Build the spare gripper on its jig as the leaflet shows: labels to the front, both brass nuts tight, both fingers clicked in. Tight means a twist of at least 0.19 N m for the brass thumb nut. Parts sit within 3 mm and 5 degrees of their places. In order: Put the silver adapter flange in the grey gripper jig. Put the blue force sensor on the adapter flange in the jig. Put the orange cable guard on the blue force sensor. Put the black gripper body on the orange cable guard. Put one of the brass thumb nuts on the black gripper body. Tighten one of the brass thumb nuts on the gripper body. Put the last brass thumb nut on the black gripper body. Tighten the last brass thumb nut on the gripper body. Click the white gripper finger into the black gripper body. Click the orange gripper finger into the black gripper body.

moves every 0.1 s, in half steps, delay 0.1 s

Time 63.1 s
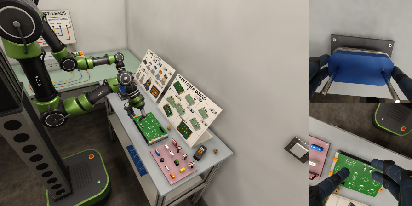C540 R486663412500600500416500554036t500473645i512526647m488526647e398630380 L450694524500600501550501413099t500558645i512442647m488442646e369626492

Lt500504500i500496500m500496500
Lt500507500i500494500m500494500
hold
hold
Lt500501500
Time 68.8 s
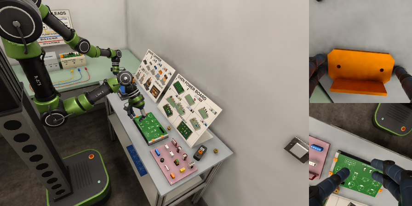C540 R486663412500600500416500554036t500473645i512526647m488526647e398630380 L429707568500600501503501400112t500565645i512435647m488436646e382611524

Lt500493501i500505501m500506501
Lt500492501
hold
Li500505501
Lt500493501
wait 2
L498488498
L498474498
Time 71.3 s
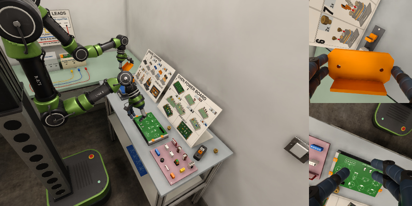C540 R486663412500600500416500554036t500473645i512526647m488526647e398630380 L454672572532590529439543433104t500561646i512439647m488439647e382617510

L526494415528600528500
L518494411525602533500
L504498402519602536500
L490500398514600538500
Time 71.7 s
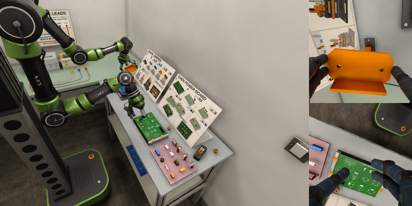C540 R486663412500600500416500554036t500473645i512526647m488526647e398630380 L460671559535590525409539485104t500561646i512439647m488439647e384619502

L475502394506600544500
L463504394501598546500
L455506395497600547500
L451510400492596546500
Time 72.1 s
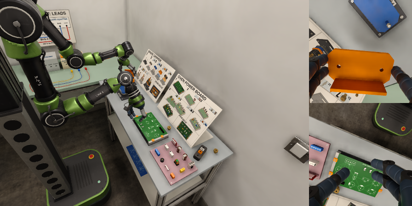C540 R486663412500600500416500554036t500473645i512526647m488526647e398630380 L458671542524596513410517540104t500561646i512439647m488439647e382622493

L456510417489578538500
L463508439490558530500
L478508459494546517500
L492510471497540508500
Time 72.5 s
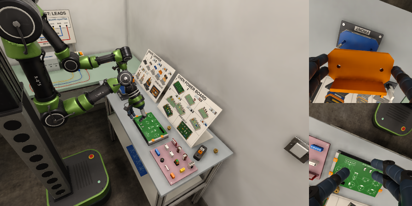C540 R486663412500600500416500554036t500473645i512526647m488526647e398630380 L451673528504600501435502576104t500561646i512439647m488439647e377625488

L499512480499528504500
L501512490
L499508496
hold
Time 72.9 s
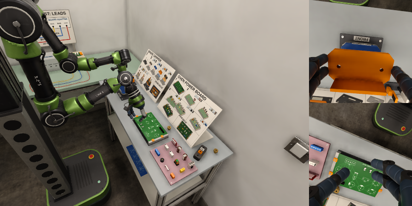C540 R486663412500600500416500554036t500473645i512526647m488526647e398630380 L450675524500600499450501587104t500561646i512439647m488439647e375625486

L498502498
hold
hold
hold
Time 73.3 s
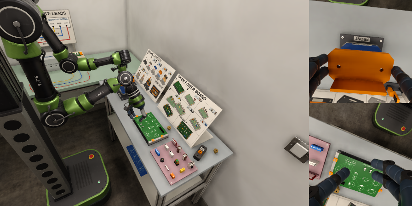C540 R486663412500600500416500554036t500473645i512526647m488526647e398630380 L450676524500600499450501587104t500561646i512439647m488439647e375625486

L498500500
L500504502500502498500
L500508502
L500510502
L500510500
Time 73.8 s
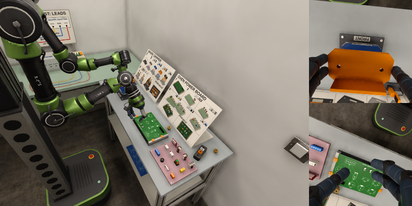C540 R486663412500600500416500554036t500473645i512526647m488526647e398630380 L450677524501600499451501587104t500561646i512439647m488439647e375625486

L500510500
hold
L498506500
hold
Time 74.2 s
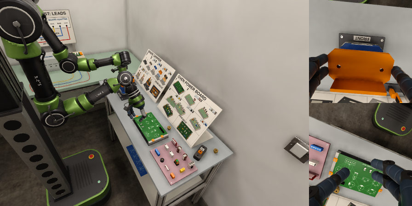C540 R486663412500600500416500554036t500473645i512526647m488526647e398630380 L450679524501600499451501587104t500561646i512439647m488439647e375625486

L498502498498500500500
hold
hold
L498498500500500500500
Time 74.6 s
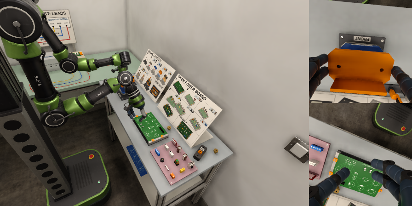C540 R486663412500600500416500554036t500473645i512526647m488526647e398630380 L450679524501600498451502587104t500561646i512439647m488439647e375625486

hold
L498502498
L498510498i500505500m500507501
L498522498
L498538498
L498548500
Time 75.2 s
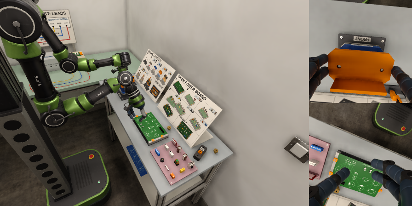C540 R486663412500600500416500554036t500473645i512526647m488526647e398630380 L450681524501600499451501587104t500561646i512439647m488440647e375625486

L498548500
L500540500
L498526498
L498514498t500497501i500502501m500503501
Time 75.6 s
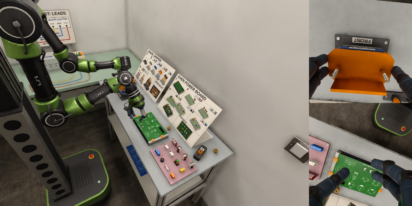C540 R486663412500600500416500554036t500473645i512526647m488526647e398630380 L450688524500600498451502587104t500561646i512439647m488440647e376625486

Lt500499500i500499500m500499500
Lt500501500i500498500m500498500
Lt500503500i500497500m500497500
Lt500504500i500496500m500496500
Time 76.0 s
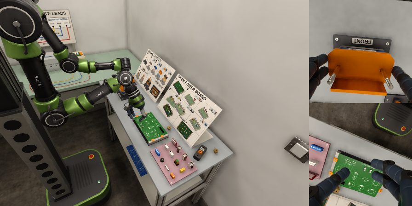C540 R486663412500600500416500554036t500473645i512526647m488526647e398630380 L450690524501600499451502587106t500562646i512438647m488439647e376625486

Lt500506500i500494500m500494500
Lt500505500i500496500
hold
hold
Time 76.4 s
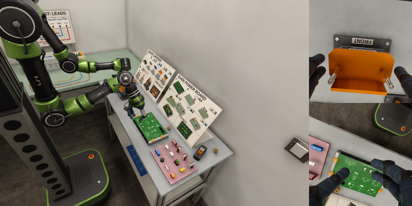C540 R486663412500600500416500554036t500473645i512526647m488526647e398630380 L450690524501600499451502587118t500568646i512432647m488433647e376625486

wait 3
L498484500
L500464500
L503434495500504500500
L512410488500510500500t500496500i500504500m500504500
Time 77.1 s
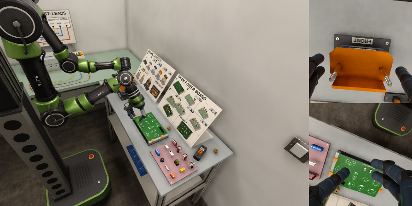C540 R486663412500600500416500554036t500473645i512526647m488526647e398630380 L451688524501600499451502587120t500569646i512432647m488432647e376625486

L538404468500524500500t500497501i500502501m500502501
L567410448500540500500t500494501i500505501m500505501
L591428430500554500500t500499500i500501500m500501500
L606440420500562500500t500497500i500503500m500503500
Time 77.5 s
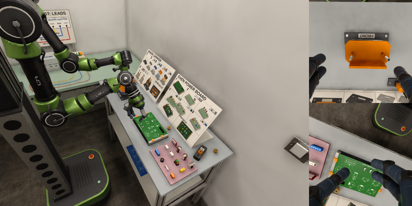C540 R486663412500600500416500554036t500473645i512526647m488526647e398630380 L456674520501600499461502592114t500566646i512435647m488434647e378624485

L611450415500566500500t500501499i500500499m500500499
L615454413500568500500t500498500i500501500m500501500
L615454413500568498500t500501499i500499499m500499499
L615454413500568498500i500499500
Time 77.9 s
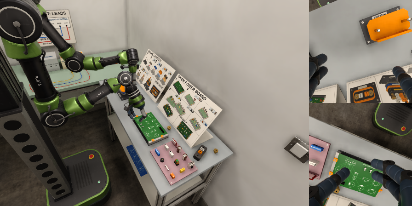C540 R486663412500600500416500554036t500473645i512526647m488526647e398630380 L474665507499600499496501600110t500564646i512437647m488437647e389620482

L613454413500568498500
L613454415500568498500t500501500
L613454415500568498500
L609454418500564498500
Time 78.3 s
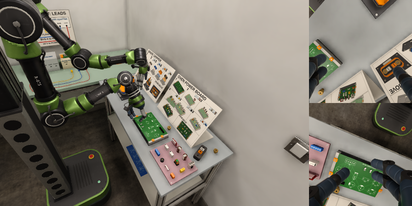C540 R486663412500600500416500554036t500473645i512526647m488526647e398630380 L493658493499600499534501594112t500565645i512436647m488436646e401613478

L591462430498554498500
L567470448498540498500
L538482470498524498500
hold
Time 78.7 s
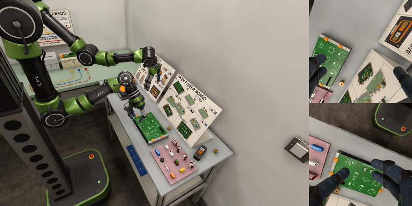C540 R486663411500600500416500554036t500473645i512526647m488526647e398630380 L509652481498600499562501579112t500565645i512436647m488436646e413603474

hold
L498498500500502498500
hold
hold
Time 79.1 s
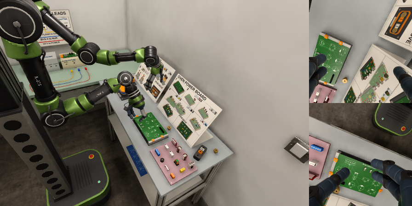C540 R486663412500600500416500554036t500473645i512526647m488526647e398630380 L512651480499600499566501575112t500565645i512436647m488436646e414602473

B500498500
B501493500
B502486500
B503479500
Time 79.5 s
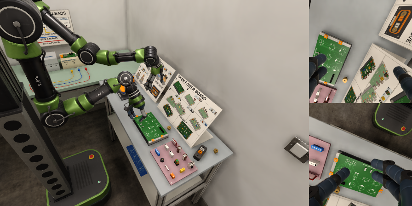C540 R486663411500600500416500554036t500473645i512526647m488526647e399630379 L512651479499600499566501575112t500565645i512436647m488436646e415602472

B504472500
B505464500
B506458500
B507453501
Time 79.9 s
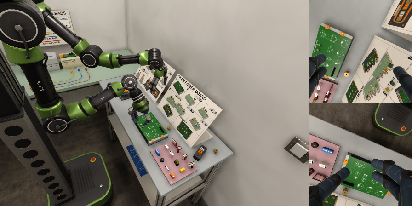C540 R493663402500600500416500554036t500473645i512526647m488526647e406630370 L519651470500600499566501575112t500565645i512436647m488436646e422602463

B508448501
B508444500
B508441500
B509439500
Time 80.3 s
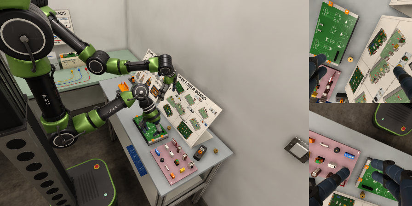C540 R507663384500600500415500553036t500473645i512526647m488526647e419630353 L533651453499600499566501575112t500565645i512436647m488436646e435602446

B509437500
B509436500
B509436501
B509437501
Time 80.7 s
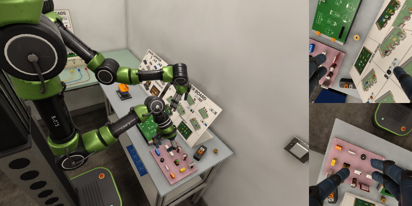C540 R523663363500600500415500553036t500473645i512526647m488526647e436630331 L549651431499600499566501575112t500565645i512436647m488436646e452602424

B509439500
B509442500
B508446500
B507450500
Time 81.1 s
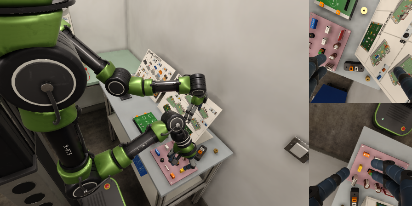C540 R540663342500600500415500553036t500473645i512526647m488526647e452630310 L565651410499600499566501575112t500565645i512436647m488436646e468602404

B506455500
B506461500
B505468500
B504475500
